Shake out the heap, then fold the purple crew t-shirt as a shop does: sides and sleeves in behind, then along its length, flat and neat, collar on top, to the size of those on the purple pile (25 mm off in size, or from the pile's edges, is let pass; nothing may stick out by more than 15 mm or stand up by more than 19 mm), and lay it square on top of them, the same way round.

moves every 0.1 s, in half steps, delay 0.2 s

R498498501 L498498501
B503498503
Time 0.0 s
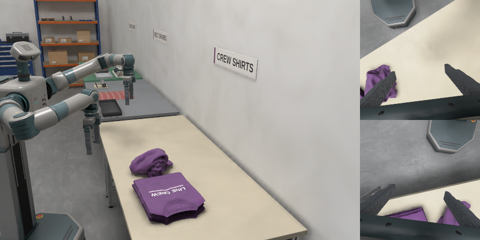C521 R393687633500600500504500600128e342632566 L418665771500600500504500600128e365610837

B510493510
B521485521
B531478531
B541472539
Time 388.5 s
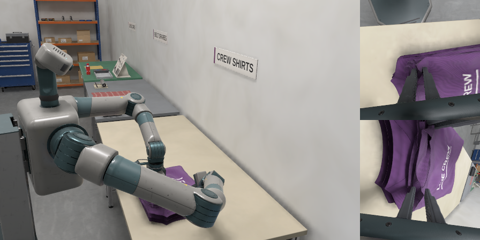C521 R516727597469564570474423559024e520661469 L474731585496600507461492592016e441633651

R500508496499500498494 L500498496500500500497
R499508494 L500498496
R499508494500500500495 L500498496499500498495
R499508494 L500500496
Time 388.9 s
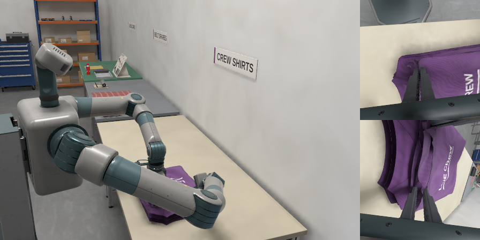C521 R517728596470565570474424559006e519661469 L474731584496600507461492592005e442633651

R500508496 L500500496
hold
hold
hold
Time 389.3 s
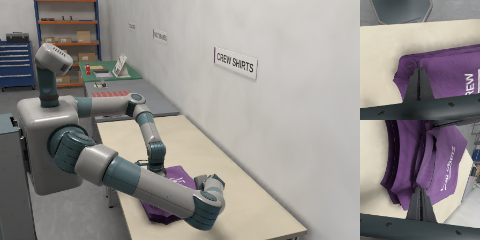C521 R517730595470564570474424559002e519662468 L474731583497600507461493592003e442633650

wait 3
R497498499 L498498497505500502500
R498498497 L497498495509500504500
R501498493 L497498490518500508500
R504498491 L497498486524498510500
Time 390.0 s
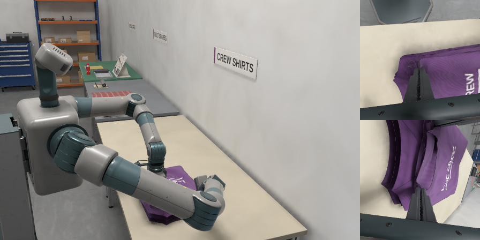C521 R517730595470565570474424559002e519662468 L474731583497600507461492592003e442633650

R505496488 L496496481527500512500
R507496487 L496496481529500511500
R505496488 L496496481530500513500
R505498488 L496496484530500513500
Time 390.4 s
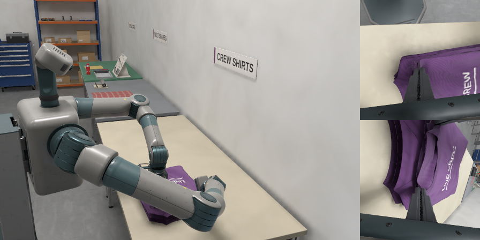C521 R518730594470564570474424559002e519662467 L474731581492598518461480590003e449632641

R503498489 L497494483530500513500
R505498488 L497494483529500511500
R504498491 L496494484524500510500
L496494489518500508500
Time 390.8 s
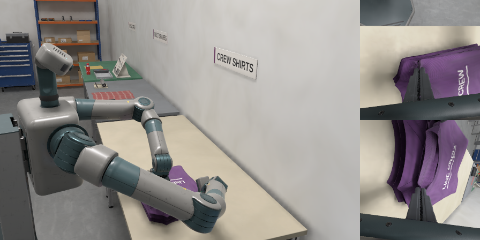C521 R519730592470565570474424559002e518662465 L474730578485593534463462585003e456632627

R500498496500502500500 L496496493512500505500
hold
R497498499
R498498501500500500500
